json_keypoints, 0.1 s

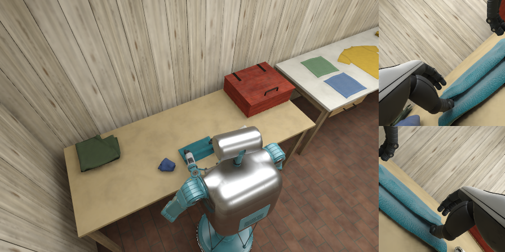R 464 -104 840, 64 5 -77, 77 6 64, 36, tips 15 22 124, 21 72 125, 4 72 125. L 462 95 841, 64 -4 -77, -77 5 -64, 36, tips 15 -22 124, 21 -72 125, 4 -72 125. Base. Camera -349 408 2299, 57 -24 -78, -43 -90 -4
{"right": {"points": [387.0, -110.1, 932.3, 442.4, -105.9, 822.4, 484.9, -102.4, 857.9], "thumb": [15.1, 21.6, 124.0], "index": [20.8, 72.1, 125.2], "middle": [4.0, 72.2, 125.0]}, "left": {"points": [385.7, 100.4, 933.4, 441.0, 96.6, 823.4, 483.7, 93.9, 859.0], "thumb": [15.0, -21.6, 124.5], "index": [21.3, -72.3, 125.1], "middle": [4.0, -72.1, 124.8]}, "base": [0.0, 0.0, 0.000]}

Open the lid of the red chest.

{"right": {"points": [388.8, -109.8, 936.5, 442.8, -105.8, 825.8, 486.1, -102.3, 861.2], "thumb": [14.7, 21.2, 124.1], "index": [20.7, 72.8, 125.4], "middle": [4.1, 71.6, 125.0]}, "left": {"points": [388.3, 101.1, 938.1, 442.1, 97.3, 827.3, 485.2, 94.6, 862.3], "thumb": [15.1, -21.6, 124.3], "index": [21.1, -73.2, 125.5], "middle": [4.0, -72.2, 124.7]}, "base": [0.1, -0.2, 0.000]}
